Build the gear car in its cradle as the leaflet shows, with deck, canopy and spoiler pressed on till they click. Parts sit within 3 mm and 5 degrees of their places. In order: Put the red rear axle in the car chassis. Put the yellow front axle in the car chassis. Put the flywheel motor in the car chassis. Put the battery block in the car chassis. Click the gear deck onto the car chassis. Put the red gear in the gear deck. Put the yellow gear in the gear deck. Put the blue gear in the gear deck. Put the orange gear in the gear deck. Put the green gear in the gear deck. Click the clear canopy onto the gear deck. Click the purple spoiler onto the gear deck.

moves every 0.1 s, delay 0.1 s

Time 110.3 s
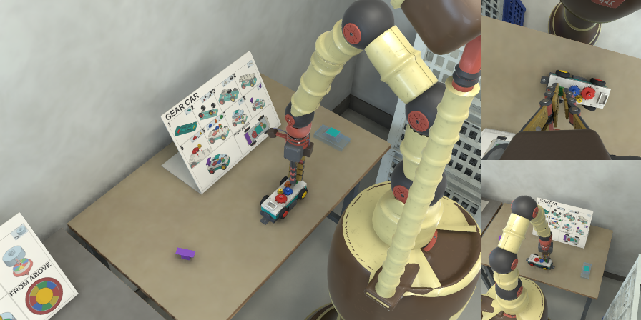C549 R536841531501600500460500408008e564676500

R502515498500496501500
hold
hold
R502506498
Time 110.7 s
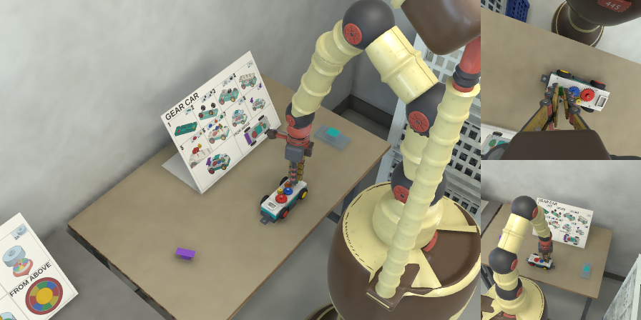C549 R536841531500600500465500406008e564676500

R502499498
hold
R502503499
R503506499
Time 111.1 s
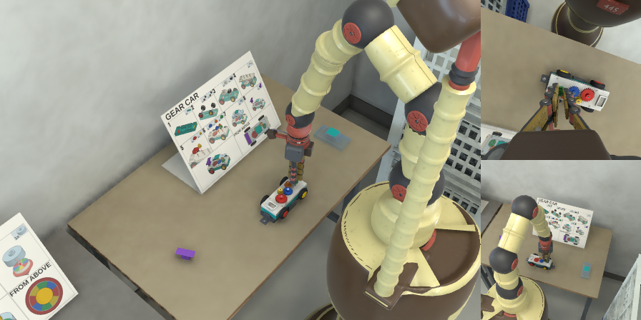C549 R536840531500600500465500406008e565676499

R502508499
R502510499500504500500
R502511499500508500500
R502512499499511500500
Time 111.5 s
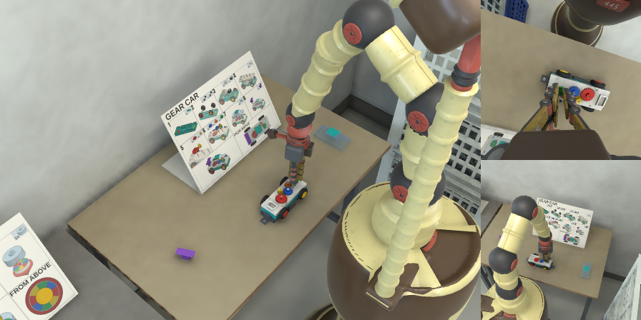C549 R537841531500600501462500407008e564676499

R502513499499512500500
R502514499500513500500
R503515498501512500500
R502515498500508500500
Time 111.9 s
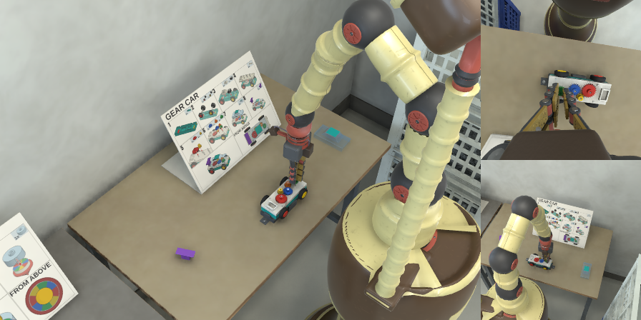C549 R537841531500600500448500415008e564676500

hold
Re491507513
hold
hold
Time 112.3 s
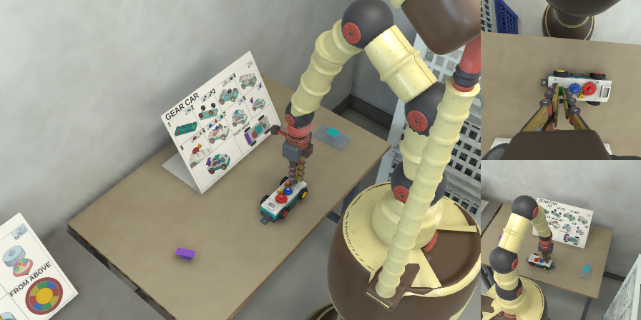C549 R537841531500600500444500417008e564676500

R503509498
R503503498500499501500
R503498498500495501500
R502494498500491500500
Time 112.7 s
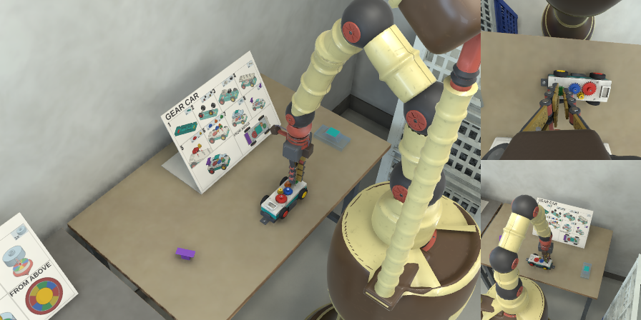C549 R537840531500600500445500417008e564676500

R502493498500489500500
R502494499500488500500
R502497499500488500500
R501498500500490500500
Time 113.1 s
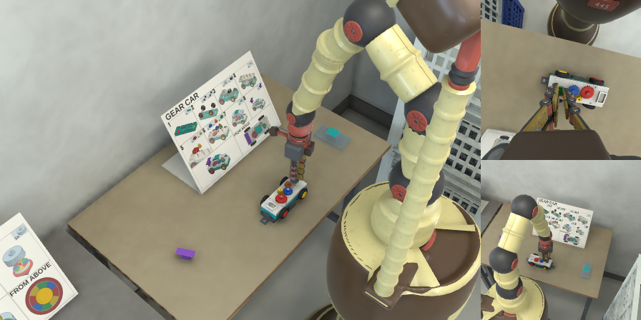C549 R537839530500600500459500409008e565674499

R500498501500494501500
hold
R501499500500499500500
hold
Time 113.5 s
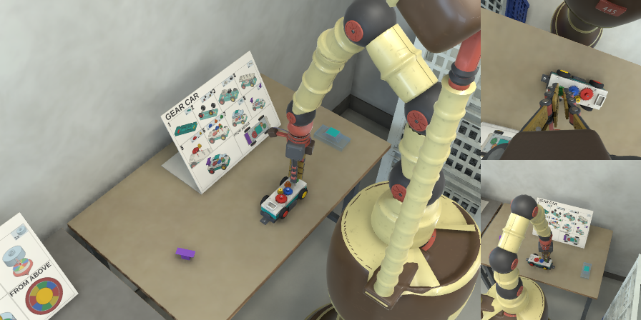C549 R537839531499600500466500406008e566674499

hold
R501500499
R502502499
R502504499
